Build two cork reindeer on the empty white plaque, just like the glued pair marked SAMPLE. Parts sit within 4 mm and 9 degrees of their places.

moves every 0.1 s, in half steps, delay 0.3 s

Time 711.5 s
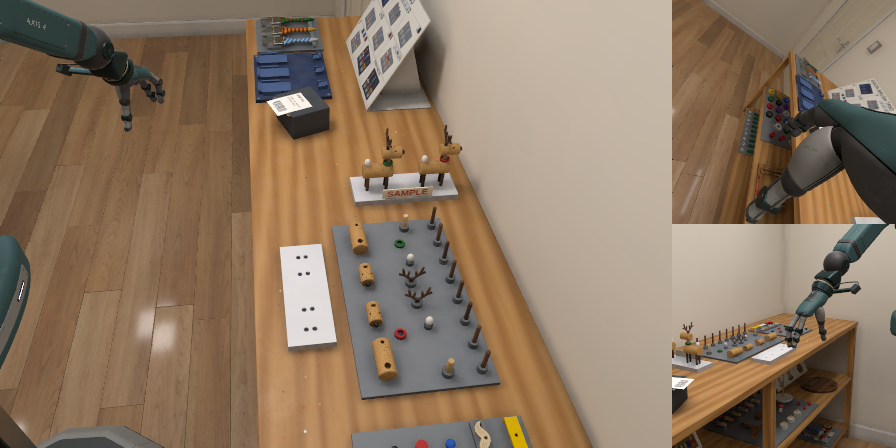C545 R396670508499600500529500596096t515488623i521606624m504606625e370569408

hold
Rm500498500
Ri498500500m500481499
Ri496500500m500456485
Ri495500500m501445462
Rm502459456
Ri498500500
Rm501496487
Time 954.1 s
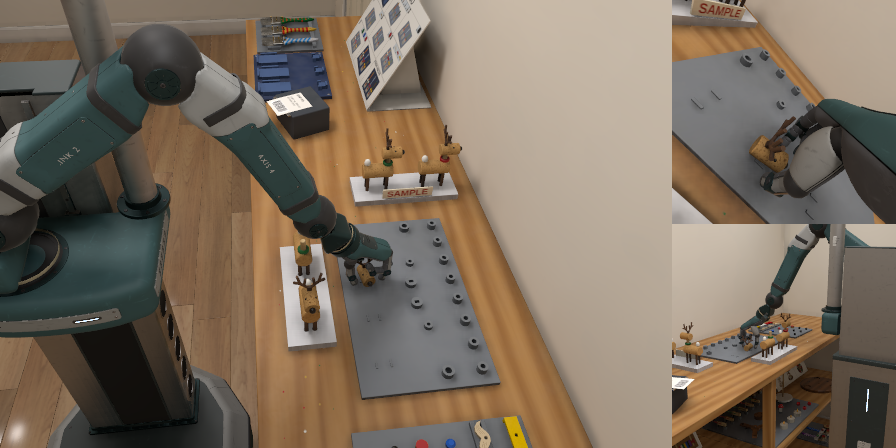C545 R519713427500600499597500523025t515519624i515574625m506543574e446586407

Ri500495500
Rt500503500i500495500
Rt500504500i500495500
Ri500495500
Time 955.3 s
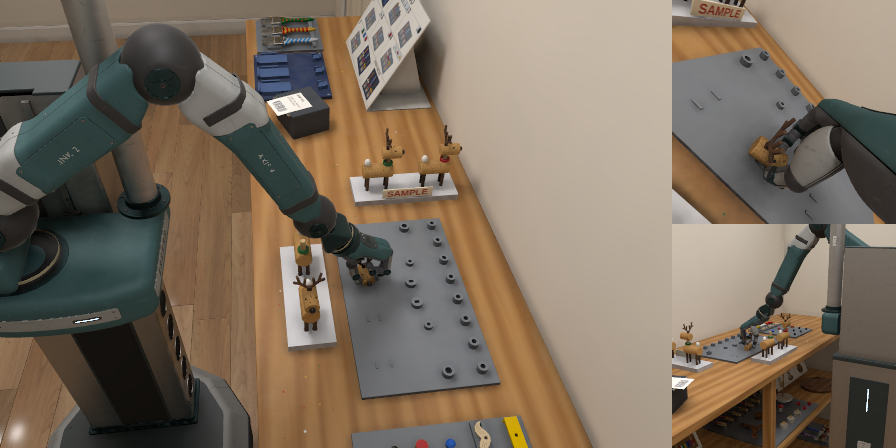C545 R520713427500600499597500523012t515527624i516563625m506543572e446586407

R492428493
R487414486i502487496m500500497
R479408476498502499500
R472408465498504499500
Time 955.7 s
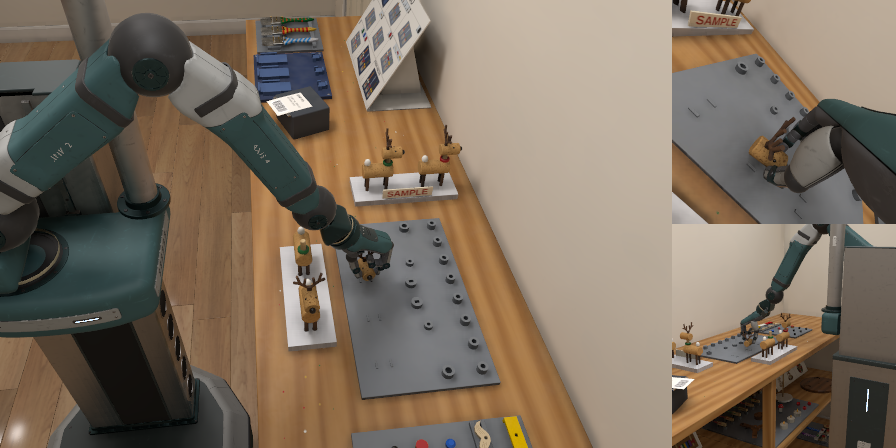C545 R519701426501600499597500523012t515527624i515563626m506543568e440578406

R465412457499506502500m500500497
R459422446499508502500
R453430441497508501500
R449440433497510501500m500501499
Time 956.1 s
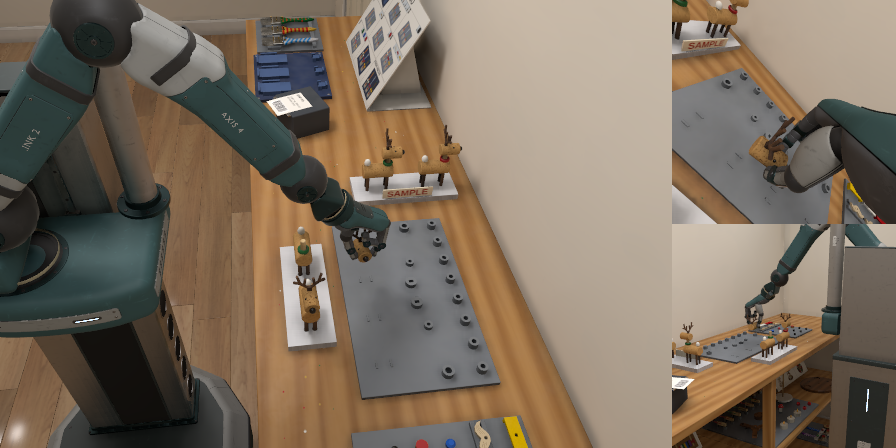C545 R514684421502600498598499521012t515527624i515563626m507543566e425566401

R443448430497512501500
R443460427497512501500
R444470428497512501500
R452486435497512501500
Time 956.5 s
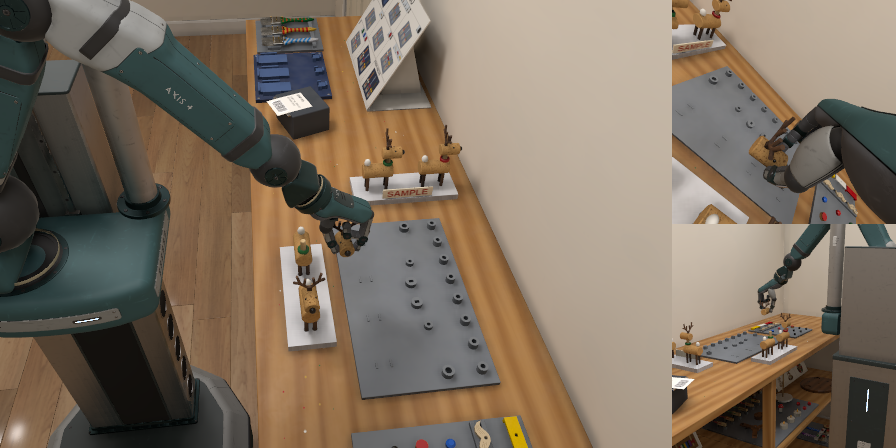C545 R503669407502600497599499514012t515527624i515563626m507544563e409557395

R461498447499510502500
R478504466499506502500
R493502484499502502500
hold
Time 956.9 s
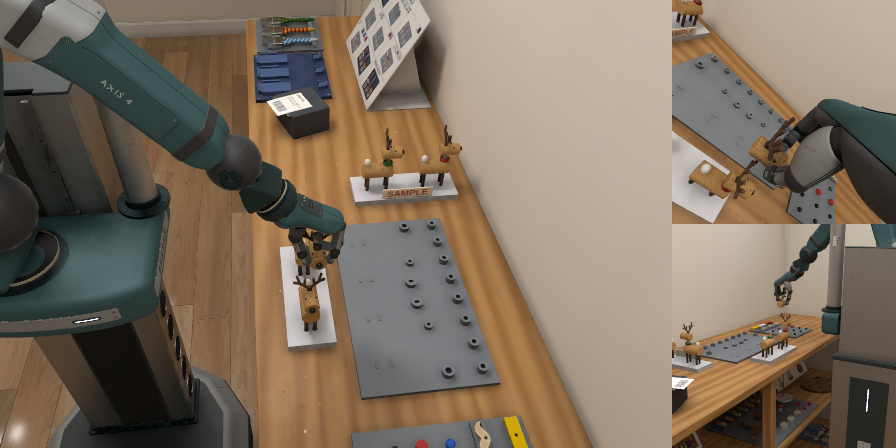C545 R493665395502600495600499506012t515527624i515563626m507544563e398553392

hold
hold
hold
B496500500
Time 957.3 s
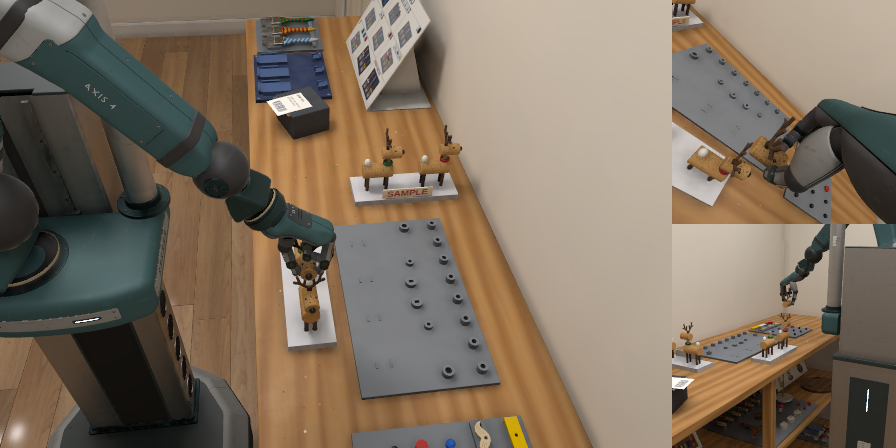C545 R491666392501600495600500504012t515527624i515563626m507544563e397553392

B484500500
B468500500
B455500500
B448500501
